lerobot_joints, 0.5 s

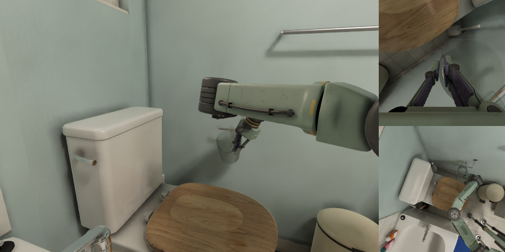R joints 30 90 100 85 -66 -82 1, 501 -584 641, 38 -16 -91, 79 -46 41, 9. Torso joints 515. Camera 418 305 986, 32 -91 -26, -94 -34 1
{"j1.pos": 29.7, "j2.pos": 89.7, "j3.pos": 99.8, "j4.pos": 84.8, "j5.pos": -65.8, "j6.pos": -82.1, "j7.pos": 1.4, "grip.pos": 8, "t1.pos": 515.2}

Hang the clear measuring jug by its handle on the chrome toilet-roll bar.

{"j1.pos": 29.9, "j2.pos": 89.6, "j3.pos": 99.8, "j4.pos": 84.3, "j5.pos": -66.2, "j6.pos": -82.3, "j7.pos": 1.8, "grip.pos": 35, "t1.pos": 515.1}
